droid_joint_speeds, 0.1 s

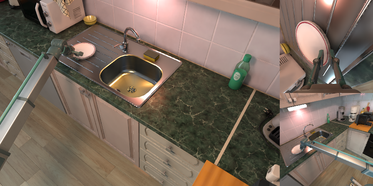R joints -21 102 230 268 0 -67 -91, 1044 392 35, 53 22 -82, -76 -31 -57, 16. Torso joints 431. Base. Camera 369 -672 959, 54 40 -74, 60 -80 0

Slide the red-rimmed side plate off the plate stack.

[0.00, 0.00, 0.000, 0.000, 0.00, 0.00, 0.00, 1.00, 0.000, 0.000, 0.000, 0.00]
